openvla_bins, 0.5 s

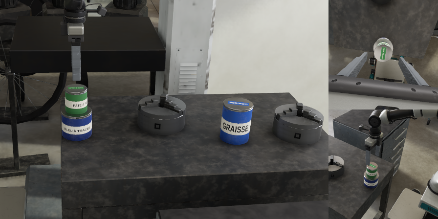R -285 -127 1770, -5 90 43, 17 43 -88, 100. Camera 900, 6 -90 -43

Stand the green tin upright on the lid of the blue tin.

129 120 124 128 128 128 200
